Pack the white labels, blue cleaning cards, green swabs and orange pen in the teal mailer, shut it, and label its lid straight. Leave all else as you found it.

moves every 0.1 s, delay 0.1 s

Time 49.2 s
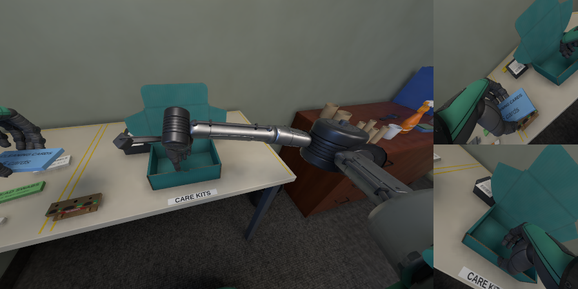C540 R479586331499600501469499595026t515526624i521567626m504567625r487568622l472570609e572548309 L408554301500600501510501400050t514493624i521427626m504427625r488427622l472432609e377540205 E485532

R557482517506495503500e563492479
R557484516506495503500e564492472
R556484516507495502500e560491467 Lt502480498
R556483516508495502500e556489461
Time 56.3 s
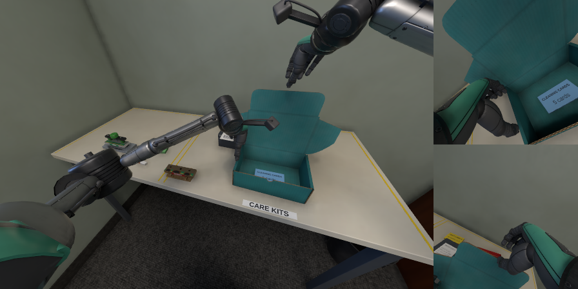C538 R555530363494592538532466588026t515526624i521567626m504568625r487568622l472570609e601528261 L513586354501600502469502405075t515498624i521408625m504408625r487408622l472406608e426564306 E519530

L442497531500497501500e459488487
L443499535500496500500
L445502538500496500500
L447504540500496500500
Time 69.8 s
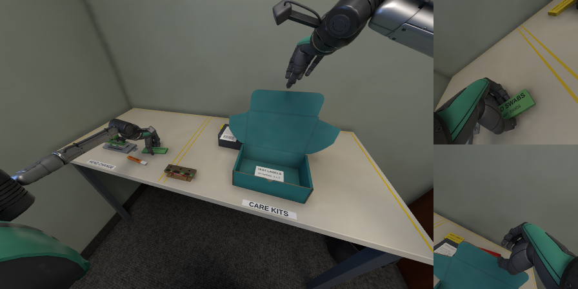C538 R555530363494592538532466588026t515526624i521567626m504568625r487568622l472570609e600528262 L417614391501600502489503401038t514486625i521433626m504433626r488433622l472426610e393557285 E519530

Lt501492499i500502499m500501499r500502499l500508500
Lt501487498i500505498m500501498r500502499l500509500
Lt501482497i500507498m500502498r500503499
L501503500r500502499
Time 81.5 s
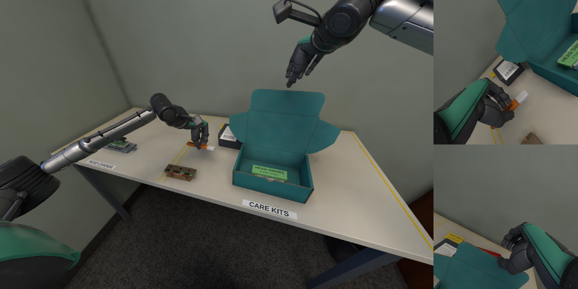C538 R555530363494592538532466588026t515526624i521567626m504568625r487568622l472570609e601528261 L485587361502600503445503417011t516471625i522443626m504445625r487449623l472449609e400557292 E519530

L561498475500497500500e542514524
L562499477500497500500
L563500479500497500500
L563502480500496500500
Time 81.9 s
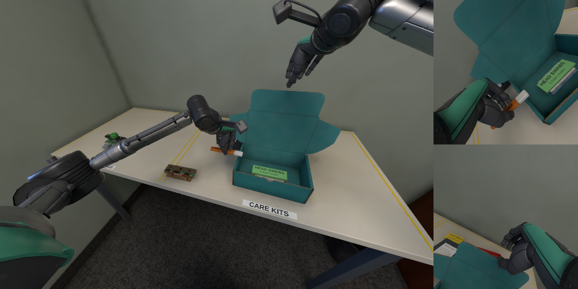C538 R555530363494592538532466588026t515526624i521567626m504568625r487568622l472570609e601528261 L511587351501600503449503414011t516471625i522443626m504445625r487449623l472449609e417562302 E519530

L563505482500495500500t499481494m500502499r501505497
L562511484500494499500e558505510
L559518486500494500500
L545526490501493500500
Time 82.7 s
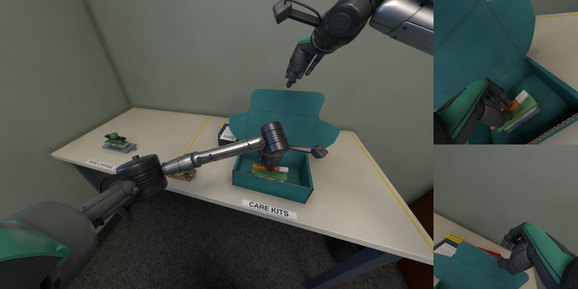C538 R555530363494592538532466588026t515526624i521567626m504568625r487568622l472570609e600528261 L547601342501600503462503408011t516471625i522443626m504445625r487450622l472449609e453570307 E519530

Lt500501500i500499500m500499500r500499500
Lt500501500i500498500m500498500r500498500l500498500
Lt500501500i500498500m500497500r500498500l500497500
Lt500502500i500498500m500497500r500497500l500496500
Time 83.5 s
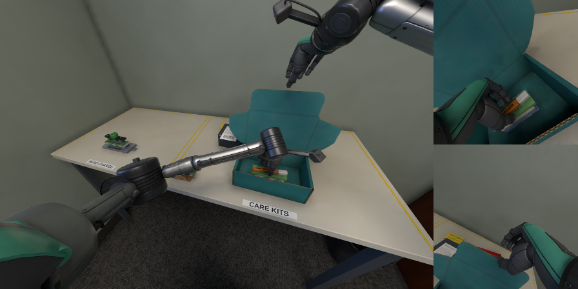C538 R555530363494592538532466588026t515526624i521567626m504568625r487568622l472570609e601528261 L547604342501600503462503408027t516477625i522434625m504435625r487440622l472439609e453571306 E519530

Lt500497500r500494500l501493500
hold
hold
Lt500499500
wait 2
L497486500499498496500
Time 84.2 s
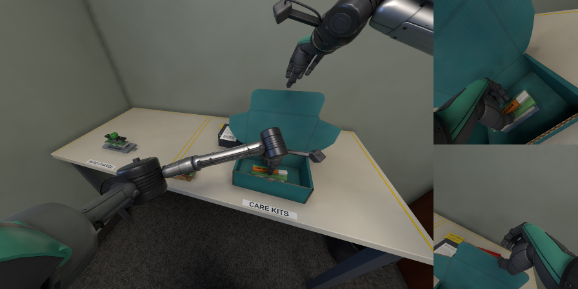C538 R555530363494592538532466588026t515526624i521567626m504568625r487568622l472570609e600528261 L547604342501600503462503408028t515475625i521432626m504432625r487431622l473430609e453571306 E519530

R500502500 L492472503498496491500
R499515498502500500500 L477462509497493484500e468496502
R499530497505500499500 L462462516496491479500i500501500m500501500r500501500l500501500
R499538498510501497500 L451465521496490477500
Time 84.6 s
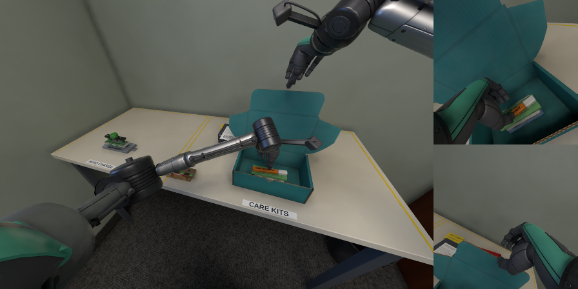C538 R555532363494592539532465588026t515526624i521567626m504568625r487568622l472570609e601529261 L544595344513599501467505406028t515474625i521432626m504432625r487431622l473430609e447570307 E519530

R499536500516501494500 L447469523496491477500
R500530499522500492500 L445473524496491477500
R500523498527500490500e512528485 L444475526495490476500e441496476
R498517495530500489500e509528486 L445478528495489475500
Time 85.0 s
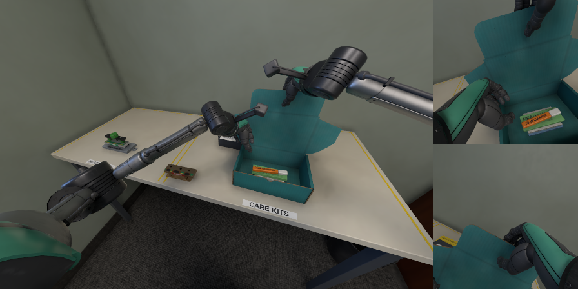C538 R555546363501582557529445578026t515526624i521567626m504568625r487568622l472570609e607540256 L524581352544590500483509402027t515474625i521432626m504433625r487432622l473430609e423572301 E519530

R496513493530500489500e505529488 L449480532495489473500
R496513492530500489500e502531490 L460481539495489472500
R496516492529500489500t500498500i500502500m500502500r500502500l501500501e497532494 L473483545495489473500
R490520492527500490500e492530499 L489486543496491480500
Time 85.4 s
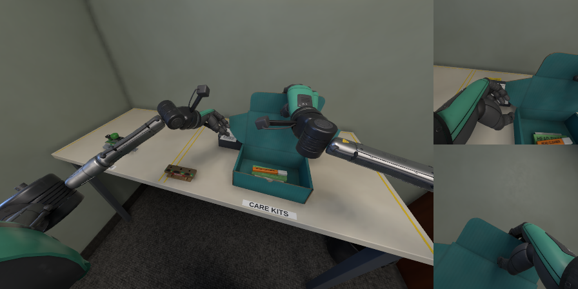C538 R555550361512546588516412544027t515526624i521568626m504568625r487568622l472573609e610554251 L504570368577564505502504400027t515474625i521432625m504433625r487432622l473430609e405570291 E519530

R483524491523500492500t500496500i500503499m500503500r500503500l501499501e487527503 L500490535497494487500
R483530489518500495500e487525503 L504494521499497493500
R489531488514500497500i499502499m500502500r500502500l502496500e490522500
R500527488510500498500i500501500e497516495
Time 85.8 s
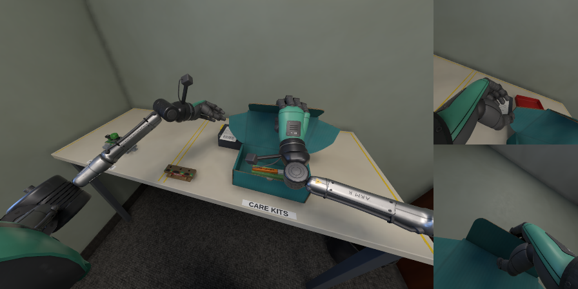C538 R549556357515519597506402519033t515523624i521571625m504570625r487571622l471576609e606562251 L503566379586550508510500400027t515474625i521432626m504433625r487432622l473430609e409572293 E519530

R508520488507500498500l502496500e502509493
R511520494i500498501
R508520500m500497500
R505514502i499495500r500497499l499498500
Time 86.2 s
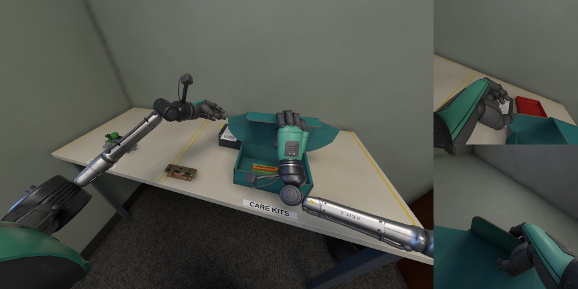C538 R550564352515508599502400508038t515522624i521575626m504575626r487575622l474573609e606566249 L503566380586550509510500401027t515474625i521432626m504433625r487432622l473430609e409572293 E519530

R503505501m500494499r500496499
R503491500497502502500i500494499m500493499r500495499l499501500
R502479498495502502500i500494499m500493498r500495499l499502500
R500470492494501502500i500495499m500494498r500495499e509486496
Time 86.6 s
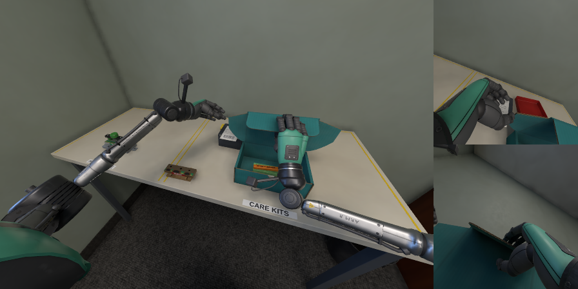C538 R550564351515509598503400509036t515522624i521573626m504574626r487573622l473572609e606566248 L503566379586550509510500401027t515474625i521432626m504433625r487432622l473430609e409572292 E519530

R497467486494500503500t500502500i500498499m500498499r500499500l499498500e511484495
R496470480494500505500i500499500l500494500
R500478478494499509500t500507499i500497500m500500501r500500501l500497500
R516482479492498516500t501513497i500494499m500498500r500499500
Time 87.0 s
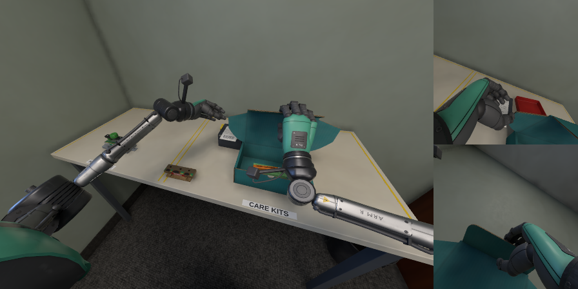C538 R549552344514520597509402518031t515523624i521569625m504569624r487570621l472570609e611561245 L503566379586550509510500401027t515474625i521432626m504433625r487432622l473430609e409572292 E519530

R534483481488497522500t501516496i500491498m500495499r500498500e524484467
R547484484486496526500t501513497i500492499m500495499r500497499e528477457
R551487487486496527500t499495502i500503501m500501501r500499500e526475452
R551493490486496527500t499488503i500507501m500502501e521476451
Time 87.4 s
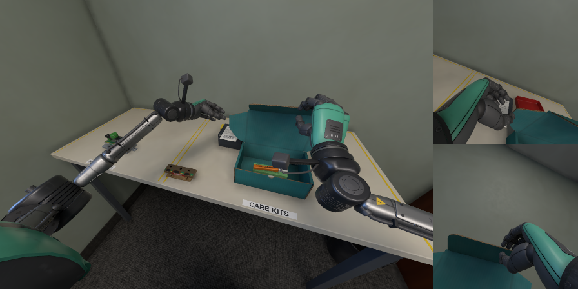C538 R560547338503535594533411532010t516538621i521561624m504565624r487569621l473570609e619556234 L503566380586550509510500401027t515474625i521432626m504433625r487432622l473430609e409572292 E519530

R549497494486496527500t499488503i500507501e516477453
R548504498486496527500
R547510501485496527500
R545518505485495527500
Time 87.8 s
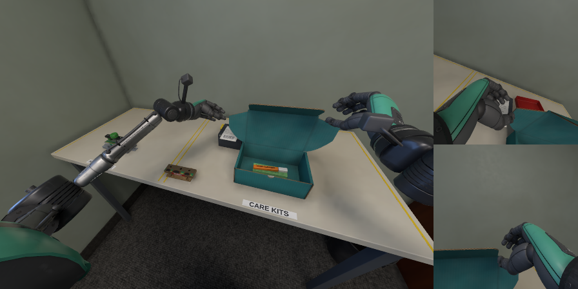C538 R581547335478551583562442552025t515527624i521567625m504567625r487568621l473570609e626545211 L503566380586550509510500401027t515474625i521432626m504433625r487432622l473430609e409572292 E519530

R543525509486495527500
R540532514486496526500
R537536516486497525500
R530533515488497521500
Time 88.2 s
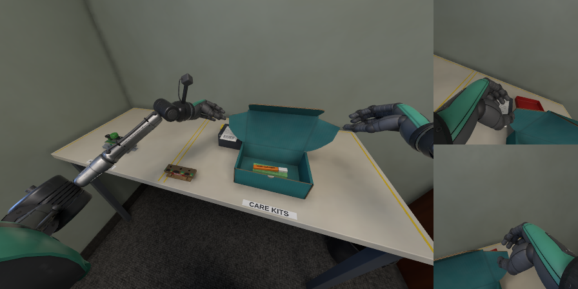C538 R597558339453553570573479565026t515526624i521567625m504567625r487568622l473570609e627544208 L503566380586550509510500401027t515474625i521432626m504433625r487432622l473430609e409572292 E519530

R522526511492498516500
R511514506496499509500
hold
hold
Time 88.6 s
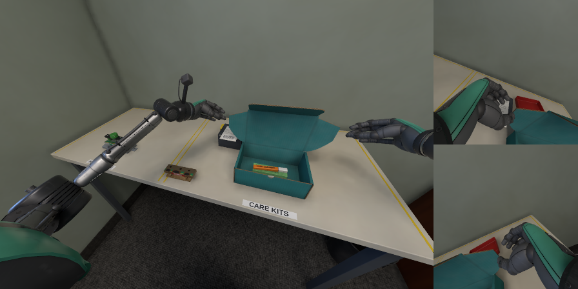C538 R604566343441550564573500568026t515526624i521567625m504567625r487568622l473570609e626545211 L503566379586550509510500401027t515474625i521432626m504433625r487432622l473430609e409572292 E519530

hold
R500500500
hold
R496502505500499500500 L505503499500499500500
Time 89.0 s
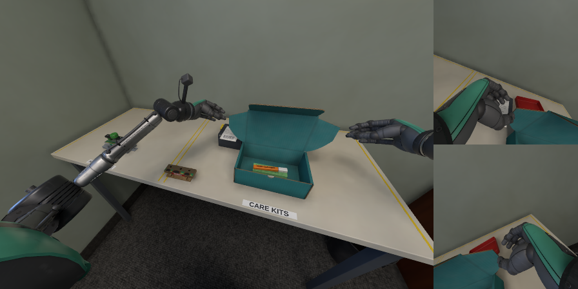C538 R605567343441550563573500568026t515526624i521567625m504567625r487568622l473570609e626545211 L503566380586550509510500401027t515474625i521432626m504433625r487432622l473430609e409572292 E519530

R488506514500497500500e498502517 L513508497499497500500
R482510519500497500500e497503522 L519512495499496500500
R480512518500498500500 L521512495
R479512513t500505500i500496500m500495500r500495500l500495500 L520511495t500494500i500505500m500505500r500506500l500505500
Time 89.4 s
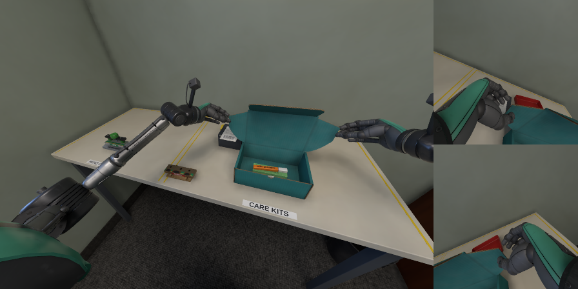C538 R600569348439550562571500571026t515526624i521567625m504567625r487568622l473570609e626545216 L509570378586550512514499401027t515474625i521432626m504433625r487432622l473430609e412575293 E519530

R479511509 L519509495
R484508506r500495500l500495500 L515507496i500506500m500505500r500506500l500505500
R492504503t500504500i500496500m500495500r500495500l500494500 Lt500495500i500506500m500505500l500505500
Rt500503500i500496500m500495500r500495500l500494500 Lt499495500i500506500m500505500r500500499l500505500
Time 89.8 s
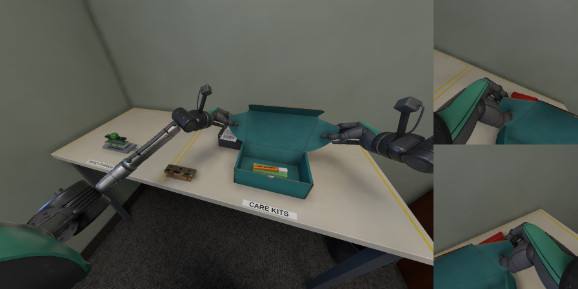C538 R592574352438550561571500571017t515531624i521564625m504562625r487563622l473565609e624549222 L516573377586550512514499401016t516469625i521438626m504438625r487438622l473436609e417578293 E519530

Rt500504500i500496500m500495500r500495500l500494500 Li500506500m500505500l500505500
Rt500499500i500496500m500495500r500495500l500494500 Lt500495500i500506500m500505500r500499500l500505500
Ri500496500m500495500r500499500l500494500 L500500500t500495500i500506500m500505500l500505500
Ri500496500m500495500l500495500 Lt500496500i500506500m500505500l500505500
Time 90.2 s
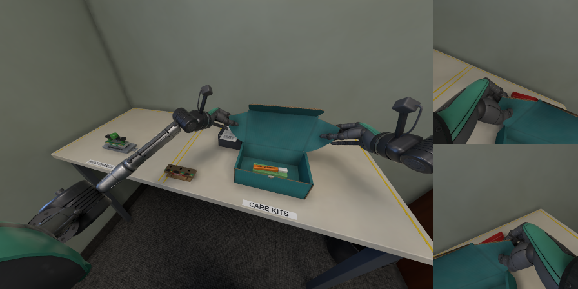C538 R592574352439550561571500571010t515532624i521558625m504555625r487558622l473556610e624549222 L516573377586550512514499401004t515464625i521446626m504444626r487437622l472443609e417578293 E519530

Ri500496500m500495500r500501500 Lt501493498i500504499m500502499r500501500l500506500
Ri500496500 Lt502483493i499508496m501504497r500503499
Ri500495500m500499500 Lt503472487i499512493m501505496r501504499
Rt500502500i500499500m500499499r500499500l500498500 Lt504470485i499511493
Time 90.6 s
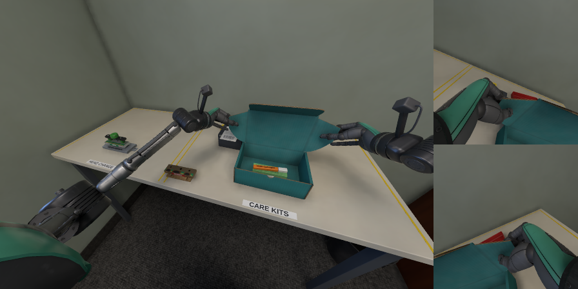C538 R592574352439550561571500571006t515531624i521553625m504552626r487559622l473553610e624549222 L516573377586550512514499401000t515463624i520450626m504446624r487440621l472448609e417578293 E519530

Rt501513497i499496498m500496498r500498499l500497500 Lt504470486i499513493m500507497r500503499l500502500
Rt502523492i499491495m500493496r501496499 L499499500t504473488m500509497r500503499
Rt503527488i499488494m501491495r501496498 Lt504475489i500516493m500510496
Rt503524490i499491496m501490495 Li502517493
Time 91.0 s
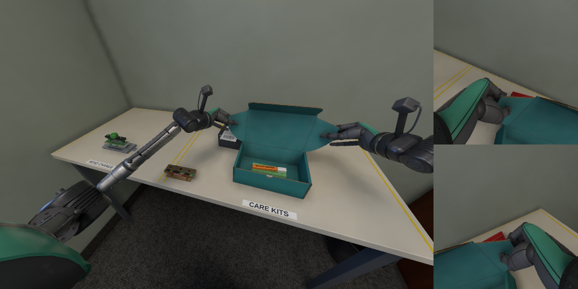C538 R592574352438549561570500571000t515537623i521549623m504552625r488557621l473550610e624549222 L516573377586550512514500401000t514460623i517448625m504445625r488440621l472450609e418578293 E519530

Rt503524490i499490496m501489495r500496499l500498500
Rr500497499
hold
R499500497499506500500r500497499 L499501496500493500500
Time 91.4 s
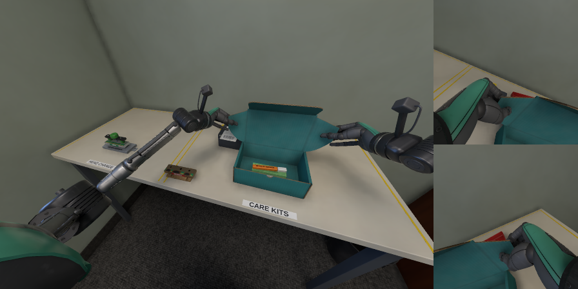C538 R592574352438549561570500571000t515537623i520549624m503551626r487556621l473549610e624549222 L516573377586550512514500401000t514460624i517448625m504446625r488441621l472450609e418578293 E519530

R496500492498515500500 L499502491500483500500
R492500488498524499500 L500502485500474500500
R489500486499531499500 L501502482499468500500
R485501487501532500500e491515520 L504502480500468500500e536523495
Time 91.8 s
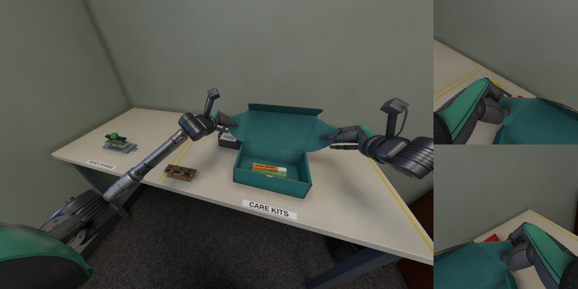C538 R590574348459551575588500548000t514537623i520549624m503552626r487557622l473549610e623554223 L515573373578550537543500410000t514460624i517449625m504445625r488440621l472450609e424587290 E519530

R482501488502529500500 L507502479501470499500e538518497
R478501490503525500500 L511502478502474499500
R474501492502522500500m502488493r501495498 L515502478502478498500
R472502495503519500500 L519503480502481498500
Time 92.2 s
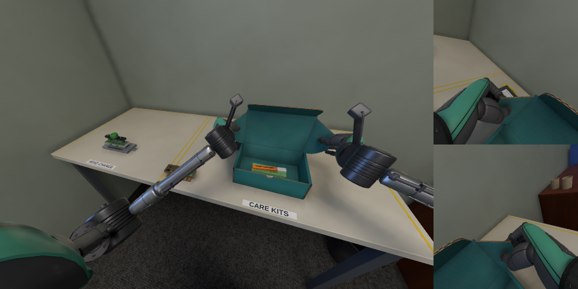C538 R584574344489548587599499513000t515538623i519550624m504551626r487554621l473548610e617560234 L518574366560548565573501432000t514459624i517448625m504446625r488442620l472450609e439593289 E519530

R472503498504516499500i500488494r500499500 L520504482503483498500i503518492
R476504500504512499500t502522490m499490495r500499500 L519504485504487498500t503475488m501506497
R480503501505507499500 L516504489504492498500e519501498
R485505498507503499500e487516506 L510506489506496497500e505503497
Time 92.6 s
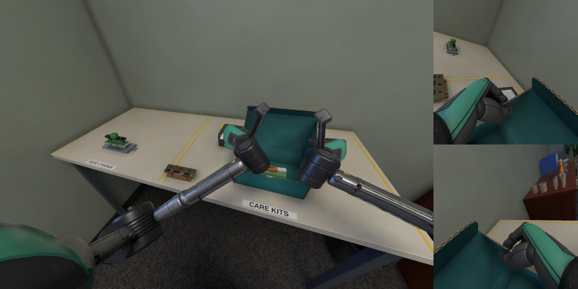C538 R577575343506543590600497494000t516537624i519550624m506550625r488553620l473548610e610565243 L523575361548543577584502446000t516460624i517447626m504448624r488443620l472450609e449594288 E519530

R487509493509500498500e492522494 L504510487509500496500
R488516487512498496500e494527486 L500516484512502495500
R489521485514498495500t500520491m499490495e495527480 L499521482514502495500t500475489m500506498
R491525484515497495500t500509497i501494498m499496498e495527477 L497525482515502495500
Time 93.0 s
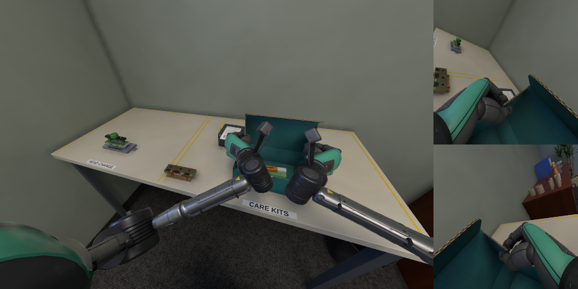C538 R574579339511526596599493490000t516538623i518551624m506551625r488552620l473548610e606575241 L523579356547526584586506450000t516459624i517446626m504447624r488443620l472450609e446597284 E519530

R495526485515497495500t500499500i499500500m500500499e495525476 L495526486516502495500
R497521490511498497500t500499500i500501500m500501500r500501500l500501500e496518482 L497520491511502496500
R498512497505498499500t500498500i499501500m501502500r500502500l500502500 L500511496505502498500t500475488i502521490
Rt500498500i500502500m501502500r500504500l500503500
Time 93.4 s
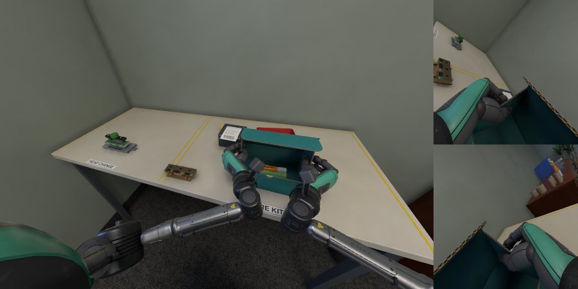C538 R573585334511510599599490490002t517536624i518554625m506553626r488553620l473549609e605583234 L520585352549509587586510451000t515459624i518446626m504447625r488443620l472450609e440599280 E519530

R499502501t500496500i499503500m501504500r500505500l499503500
Rt499491501i500512500m500512500r500510501l498517500 Lt499475488i500517493
Rt499486501i501518499m500517501r500512501l499530499
Rt499482501i502526498m499516500r500516501l501534497
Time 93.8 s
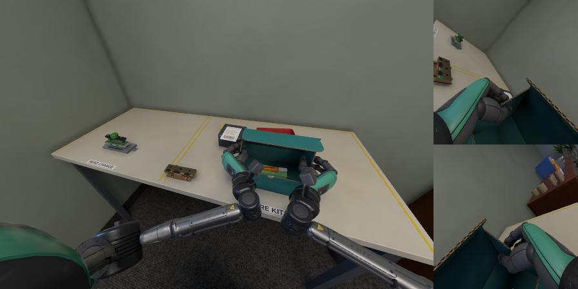C538 R573585334510510599599490491016t516530624i518561625m506561626r488560621l473558610e605583233 L520585352549509587586510450000t516459624i522447626m504447625r488443620l472450609e439599280 E519530

Rt499483500i503527497m499515499r500518501l501522498
Rt499489500i502516500m499511499r500515500l501507500
Rt500495500i501502502m499508500r500508500l499500501
Rt500499500i500494502m499504500r500504500l499499501
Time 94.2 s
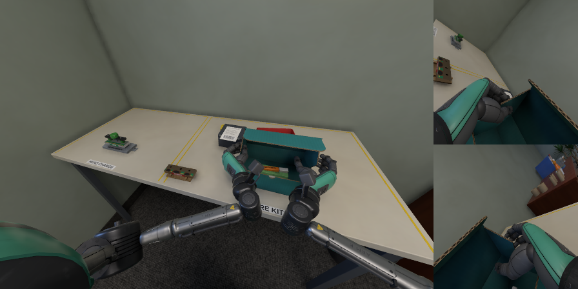C538 R573585334510510599599490491056t515512625i521588623m505579625r488580622l474585608e605583233 L521585352549510587586510450000t517460624i523447626m504447625r488443620l472450609e439599279 E519530

R501500499
R502500499e499505496
R503500499e498507493
R503500496e497508491 Lt497475488i497516493
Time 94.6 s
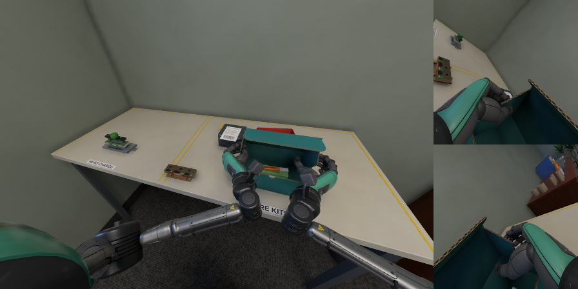C538 R574585334510510599599490491055t515512625i521582625m505582625r488582622l473585609e604584232 L521585351549510586586510450000t517460624i523447626m504447625r488443620l472450609e439599279 E519530

R498498486e497510485
R493497475500500499500e495515477
R491496469499499498500e495516472
R493494471496497497500e500510471
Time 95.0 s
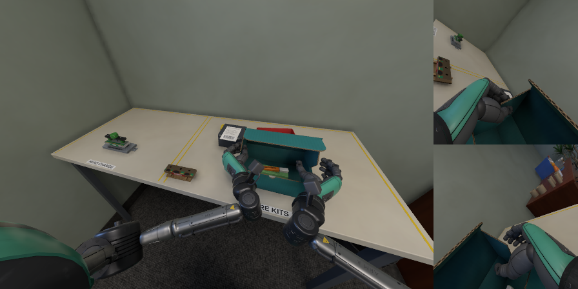C538 R572584326509511599599489492055t515512625i521582625m505582625r488582622l473585609e603589224 L521585352549510586586510450000t517460624i523447626m504447625r488443620l472450609e439599279 E519530

R501488482488491492500e515492476
R510480494481486487500e530472482
R518472503477483484500e537457487
R522465508476483484500e536450490 Lt496475488
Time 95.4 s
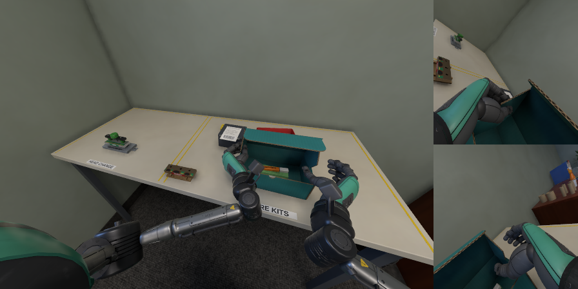C538 R574578321497533594596474513055t515512625i521582625m504582625r488582622l473585609e612580216 L521585352549510586586510450000t517460624i523447626m504447625r488443620l472450609e439599279 E519530

R523459512476482484500e531448494
R521456514476482484500e524452499
R514458517476483484500e515462510
R505460521477483484500
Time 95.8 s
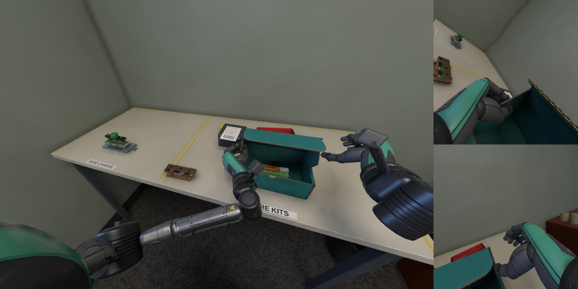C538 R582562326487564576581464545055t515512625i521582625m504582625r488582622l473585609e622561216 L521585351549510586586510450000t517460624i523447626m504447625r488443620l472450609e439599280 E519530

R491467523477482484500
R477475524476482484500
R462484524476482484500
R450492523476482484500e471480567
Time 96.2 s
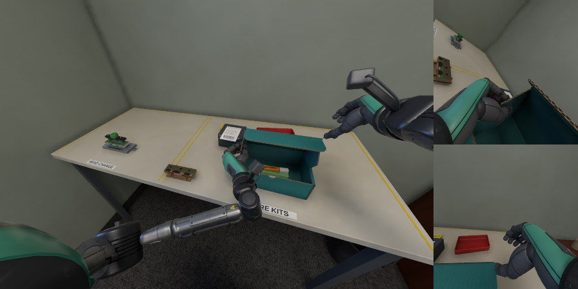C538 R574552335488588547559468574055t515512625i521582625m504582625r488582622l473585609e618555236 L521585351549510586586510450000t517460624i523447626m504447625r488443620l472450609e439600280 E519530

R441500520477483484500e466474563
R439505516479484485500e461474556 Lt495476488i497517492
R448508510483487488500e464481543
R462507506488491492500
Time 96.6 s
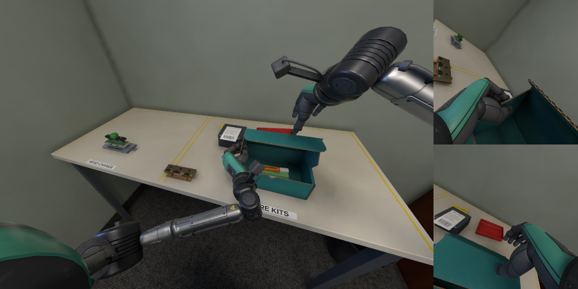C538 R551554340501599517535484592055t515512625i521582625m505582625r488582622l473585609e604545259 L521585351549510586586510450000t517460624i523447626m504448625r488443620l472450609e440600279 E519530

R481505503494495496500 Lt495475488i496515493
R494501501
R501500500500500500500 Li498516493
Li502520491
